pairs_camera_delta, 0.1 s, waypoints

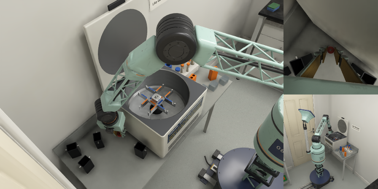R -132 225 1277, 10 47 88, 98 12 -17, 32. Base. Camera 1167, -6 -64 -77

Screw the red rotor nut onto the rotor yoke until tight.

position x=-2 y=-12 z=-24 rotation rx=+0.1 ry=+0.5 rz=+0.1 grip=-32
